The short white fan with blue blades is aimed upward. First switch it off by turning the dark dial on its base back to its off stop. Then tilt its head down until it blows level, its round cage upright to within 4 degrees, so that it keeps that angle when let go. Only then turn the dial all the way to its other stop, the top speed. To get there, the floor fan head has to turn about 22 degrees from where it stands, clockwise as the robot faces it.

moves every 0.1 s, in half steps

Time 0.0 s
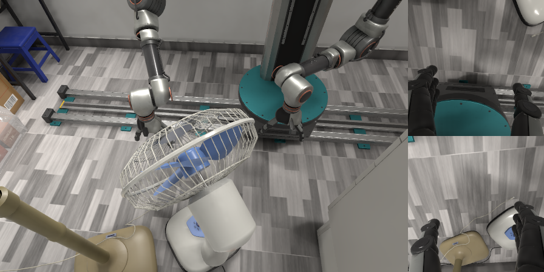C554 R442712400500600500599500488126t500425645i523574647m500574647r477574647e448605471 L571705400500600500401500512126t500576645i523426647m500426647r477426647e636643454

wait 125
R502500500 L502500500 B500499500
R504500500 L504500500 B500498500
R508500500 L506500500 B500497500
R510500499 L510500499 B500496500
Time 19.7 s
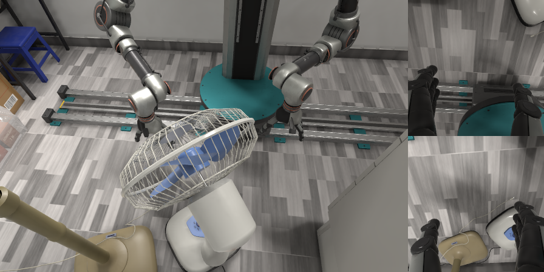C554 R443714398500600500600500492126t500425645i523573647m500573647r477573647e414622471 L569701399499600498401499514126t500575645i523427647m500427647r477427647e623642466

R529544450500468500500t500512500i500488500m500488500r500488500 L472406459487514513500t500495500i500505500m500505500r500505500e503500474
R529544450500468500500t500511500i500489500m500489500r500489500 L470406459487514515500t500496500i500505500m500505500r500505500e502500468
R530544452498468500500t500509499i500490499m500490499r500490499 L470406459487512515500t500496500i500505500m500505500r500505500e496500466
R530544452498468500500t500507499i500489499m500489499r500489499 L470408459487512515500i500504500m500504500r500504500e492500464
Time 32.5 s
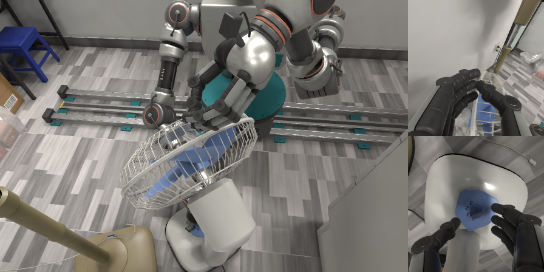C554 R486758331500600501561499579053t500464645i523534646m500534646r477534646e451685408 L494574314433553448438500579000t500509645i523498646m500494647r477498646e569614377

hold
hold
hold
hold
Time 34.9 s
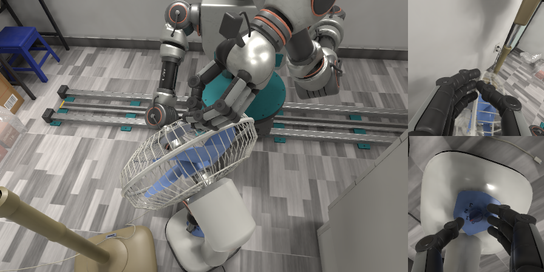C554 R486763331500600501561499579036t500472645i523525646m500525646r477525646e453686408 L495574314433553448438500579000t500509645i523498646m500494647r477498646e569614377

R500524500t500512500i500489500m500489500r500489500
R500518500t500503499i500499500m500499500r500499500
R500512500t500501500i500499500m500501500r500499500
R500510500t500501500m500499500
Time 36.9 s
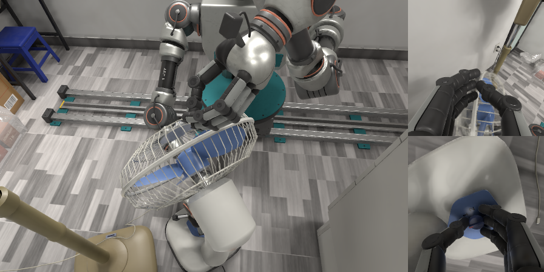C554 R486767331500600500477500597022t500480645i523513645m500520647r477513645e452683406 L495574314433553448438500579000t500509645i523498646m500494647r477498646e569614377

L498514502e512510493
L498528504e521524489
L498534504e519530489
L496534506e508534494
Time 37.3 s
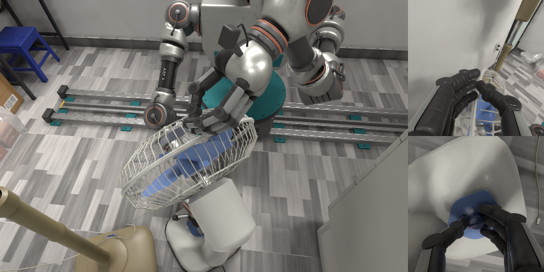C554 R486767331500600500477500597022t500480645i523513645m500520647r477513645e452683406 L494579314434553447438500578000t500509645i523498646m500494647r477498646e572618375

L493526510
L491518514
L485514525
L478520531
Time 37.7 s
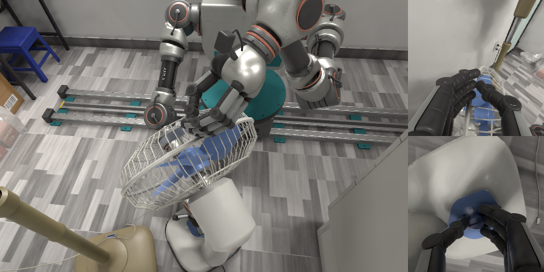C554 R486767331500600500477500597022t500480645i523513645m500520647r477513645e453683406 L492582318433552447438501578000t500509645i523498646m500494647r477494647e572622375

L476524535e498518500
L476526535e512510495
L476526533
L476526535
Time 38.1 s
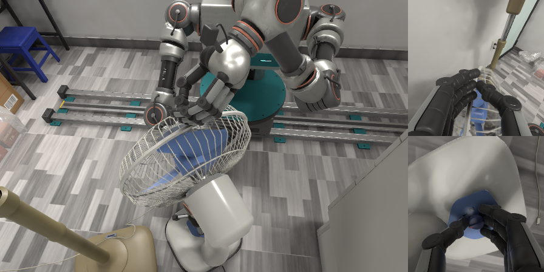C554 R486767331500600500477500597022t500480645i523513645m500520647r477513645e452683406 L487585326433552447438501578000t500509645i523498646m500494647r477497646e572625375

L476526535
L478528533e500512500
L478530531e512508495
L479530529e508510496
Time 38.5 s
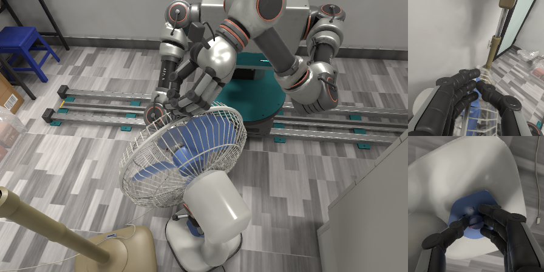C554 R486767331500600500477500597022t500480645i523513645m500520647r477513645e452683406 L483589334433552447438501578000t500509645i523498646m500494647r477500645e571627375

L483526523e498512498
L489520515e492512500
hold
L498506500
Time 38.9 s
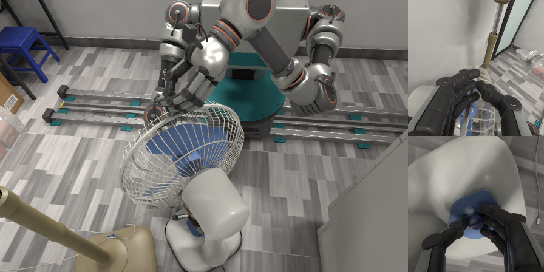C554 R486767331500600500477500597022t500480645i523513645m500520647r477513645e452684406 L480591338433553447438500579000t500509645i523498646m500494647r477501644e571629375

L500486498
L502466500
L517452513e512458497
L529454523e530458492
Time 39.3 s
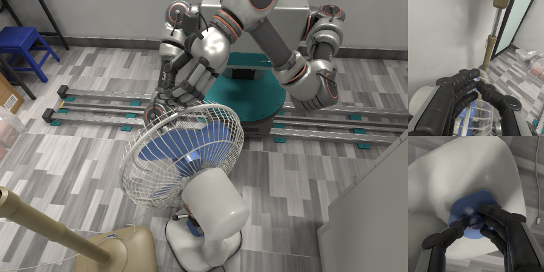C554 R486767331500600500477500597022t500480645i523513645m500520647r477513645e452683406 L481585339433553448438500579000t500509645i523498646m500494647r477498646e571623375

Rt500508498 L523472517e530472492
hold
hold
hold
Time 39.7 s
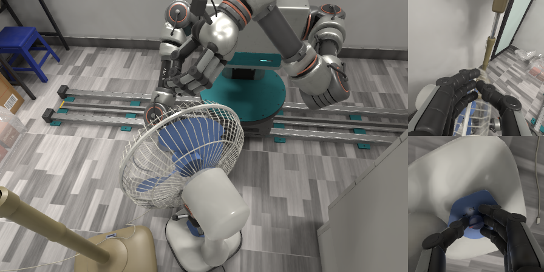C554 R486767331500600500477500597022t500480645i523513645m500520647r477513645e452683406 L484582341433553447438500579000t500509645i523498646m500494647r477498646e575619374

hold
hold
hold
hold
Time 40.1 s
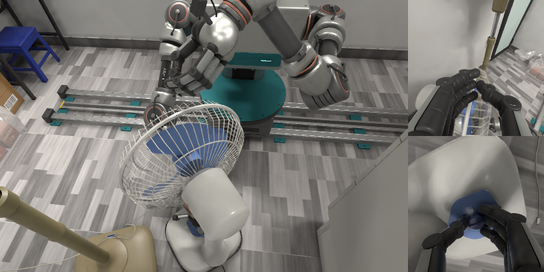C554 R486767331500600500477500597022t500480645i523513645m500520647r477513645e452683406 L484582341433553448438500579000t500509645i523498646m500494647r477498646e575619374

hold
hold
hold
hold
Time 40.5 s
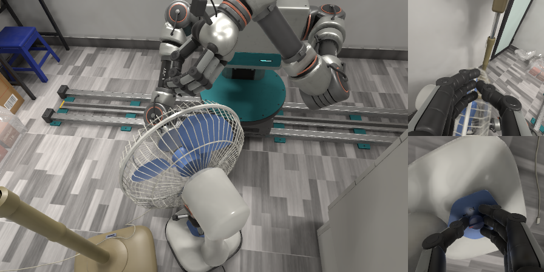C554 R486767331500600500477500597022t500480645i523513645m500520647r477513645e452683406 L484582341433553448438500579000t500509645i523498646m500494647r477498646e575619374

hold
hold
hold
hold
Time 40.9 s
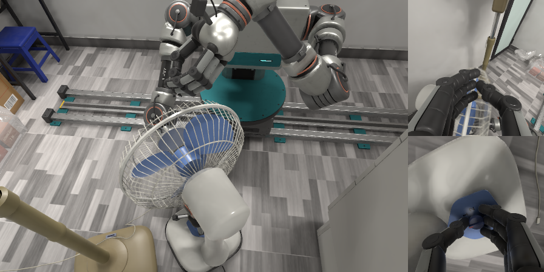C554 R486767331500600500477500597022t500480645i523513645m500520647r477513645e452683406 L484582341433553448438500579000t500509645i523498646m500494647r477498646e575619374

hold
hold
hold
hold
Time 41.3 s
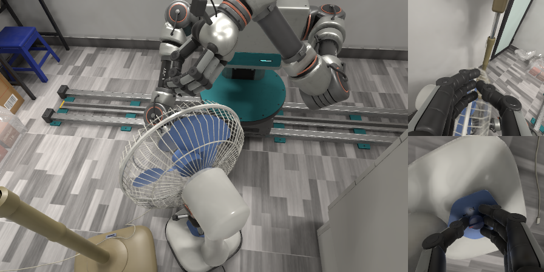C554 R486767331500600500477500597022t500480645i523513645m500520647r477513645e452683406 L484582341433553448438500579000t500509645i523498646m500494647r477498646e575619374

hold
hold
hold
hold
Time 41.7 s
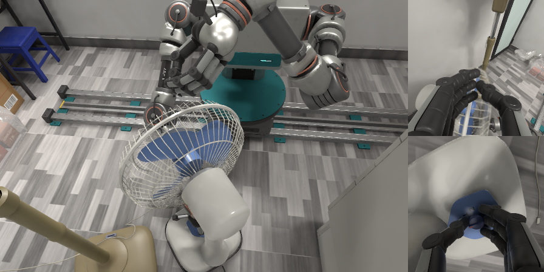C554 R486767331500600500477500597022t500480645i523513645m500520647r477513645e452683406 L484582341433553448438500579000t500509645i523498646m500494647r477498646e575619374

hold
hold
hold
hold
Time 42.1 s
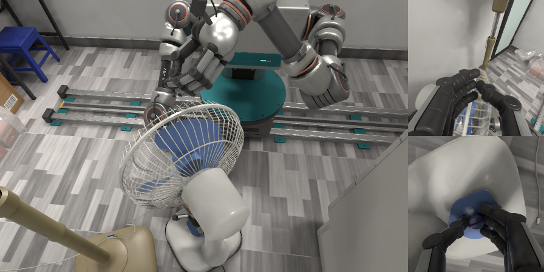C554 R486767331500600500477500597022t500480645i523513645m500520647r477513645e452683406 L484582341433553448438500579000t500509645i523498646m500494647r477498646e575619374

Rm500493498
hold
hold
hold
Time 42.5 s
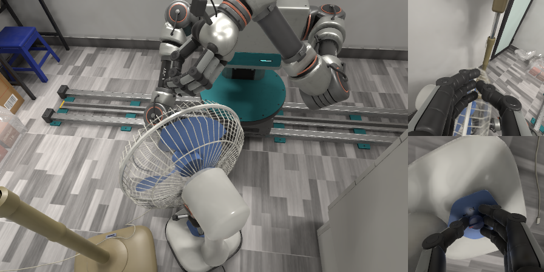C554 R486767331500600500477500597022t500480645i523513645m500520647r477513645e452683406 L484582341433553448438500579000t500509645i523498646m500494647r477498646e575619374

R502498502502528500500 L529488523i500499500r500499500
R502498502502558500500 L557476547t500511504i500485505m500489503r500485505
R500500502500580500500m500493497 L569470555t500541507i500461508m500463506r500461508e546484490
R500500502500596500500 L567472553t500559502i500439503m500440501r500439503e573462488
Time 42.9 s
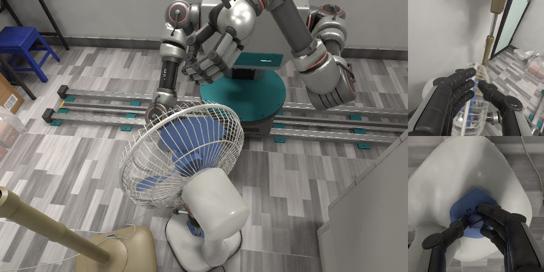C554 R486767331501600500514499599022t500480645i523513645m500520647r477513645e454685407 L494578348433553447438500579017t500518648i523484651m500483651r477484651e580618373

R500498502500602502500 L565474551t500557497m500443496e586450492
R500500502500604502500 L560474547t500539493i500464494m500464493r500464494e580448498
R500500500500606500500 L548478540i500480494m500483495r500480494e558462501
R500498500500606500500 L538484532e546470504
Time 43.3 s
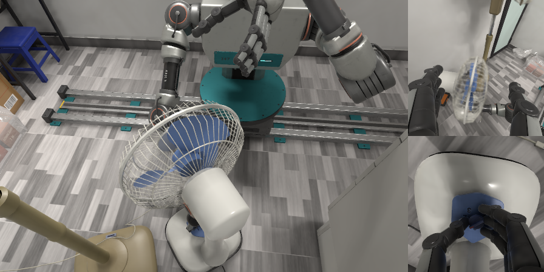C554 R486767331500600500580500561022t500480645i523513645m500520647r477513645e457688409 L507573358433552447438500578125t500572647i523432649m500429648r477432649e597609371

R500498500500604500500 L529488523e544470506
R502498502500604500500i500499500m500491498r500499500 L523490517e530480504
R502498500500602500500 L513494511e512492501
R502500500500596500500
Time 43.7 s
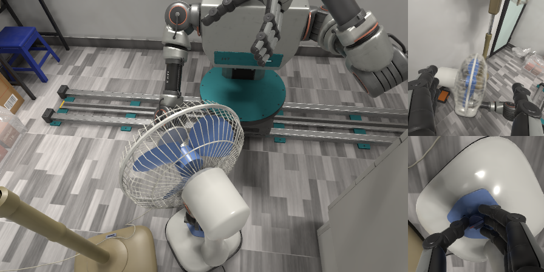C554 R486767331501600500599499487022t500480645i523513645m500520647r477513645e460692411 L512571362433553447438500579126t500575645i523426647m500427647r477426647e603605372

R502498500500584502500
R502498500500570502500
R500500498500554500500
R502498498500540500500
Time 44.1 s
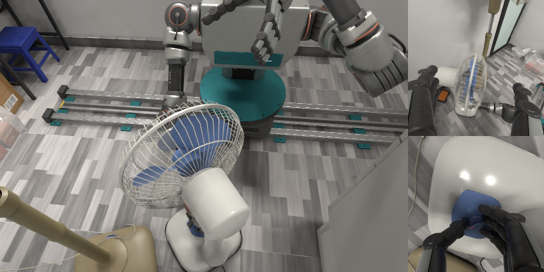C554 R486767331500600501579500438022t500480645i523513645m500520647r477513645e464694412 L512571362433553448438500579126t500576645i523426647m500427647r477426647e603605372

R502498500500522500500
hold
R500498498
hold
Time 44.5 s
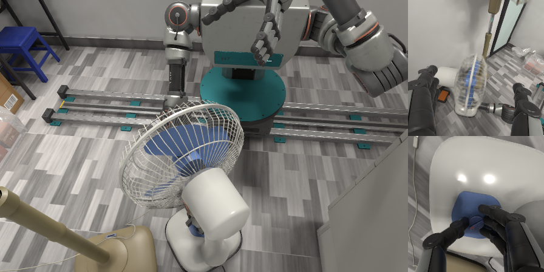C554 R486767331500600501573500431021t500480645i523513645m500519647r477513645e465694412 L512571362433553448438500579126t500576645i523426647m500427647r477426647e603605372

hold
hold
R500496498t500505499m500495498
R500494498t500501500m500499500
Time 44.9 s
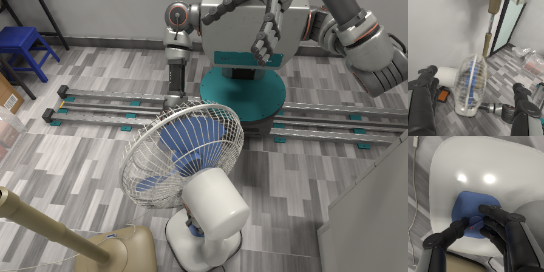C554 R486767331500600501573500431021t500480645i523513645m500519647r477513645e465694412 L512571362433553448438500579126t500576645i523426647m500427647r477426647e603605372

R502486498t500499500i500501500m500501500r500501500
R502480504t500499500i500502500m500501500r500502500
R508478536t500499499i500503500m500501499r500503500
R512482569t500496499i500507500m500504499r500507500
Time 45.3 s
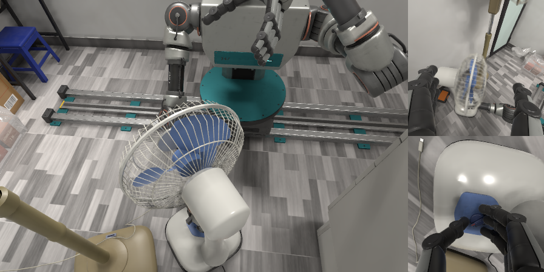C554 R487763334500600501573500431024t500479645i523514645m500521647r477514645e462696415 L512571362433553448438500579126t500576645i523426647m500427647r477426647e603605372

R506486586t500491500i500513501m500509500r500513501
R497490592t500492500m500507500
R487488593m500504500e450536573
R481484591e447528569
